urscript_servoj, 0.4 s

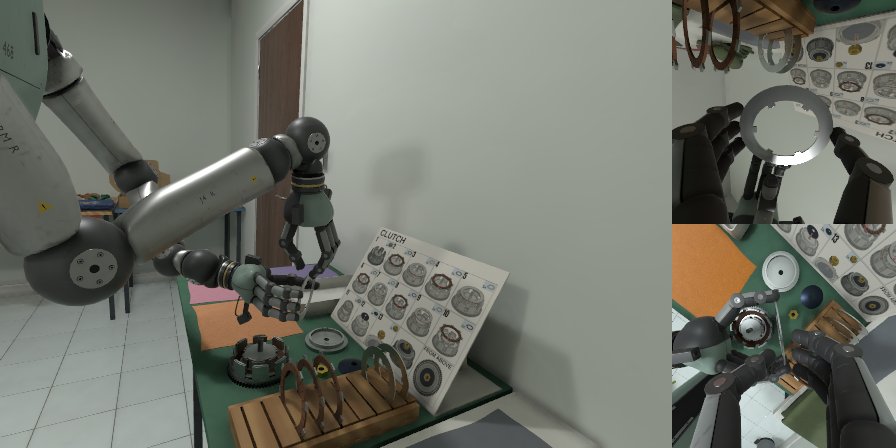R joints 20 -4 -20 101 20 -113 47, 553 -79 253, 12 12 -99, 71 -70 0, 18, tips 0 -19 145, 23 17 146, 0 17 146, -23 17 147. L joints 34 28 -97 86 41 -5 -43, 551 -61 181, 74 -66 -11, 66 75 -2, 103, tips 0 63 145, 23 -53 146, 0 -57 146, -23 -53 147. Torso joints 924. Base. Camera 296 -658 458, 46 86 -19, 89 -46 7
servoj([0.3528, -0.0612, -0.3575, 1.7664, 0.3549, -1.9803, 0.8196]) # right
rq_move(219) # right
set_thumb([0.000, -0.019, 0.145]) # right
set_index([0.023, 0.017, 0.146]) # right
set_middle([0.000, 0.017, 0.146]) # right
set_ring([-0.023, 0.017, 0.147]) # right
servoj([0.5972, 0.4818, -1.6867, 1.5016, 0.7085, -0.0903, -0.7493]) # left
rq_move(47) # left
set_thumb([0.000, 0.063, 0.145]) # left
set_index([0.023, -0.053, 0.146]) # left
set_middle([0.000, -0.057, 0.146]) # left
set_ring([-0.023, -0.053, 0.147]) # left
set_torso([0.924])
set_base([0.000, 0.000, 0.0000])

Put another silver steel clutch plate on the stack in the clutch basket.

servoj([0.3483, -0.0628, -0.3474, 1.7725, 0.3518, -1.9825, 0.8046]) # right
rq_move(220) # right
set_thumb([0.000, -0.018, 0.144]) # right
set_index([0.023, 0.016, 0.146]) # right
set_middle([0.000, 0.016, 0.146]) # right
set_ring([-0.023, 0.016, 0.147]) # right
servoj([0.6046, 0.4904, -1.6883, 1.5156, 0.6934, -0.1040, -0.7485]) # left
rq_move(77) # left
set_thumb([0.000, 0.055, 0.146]) # left
set_index([0.023, -0.049, 0.147]) # left
set_middle([0.000, -0.051, 0.146]) # left
set_ring([-0.023, -0.051, 0.147]) # left
set_base([0.000, 0.000, 0.0001])
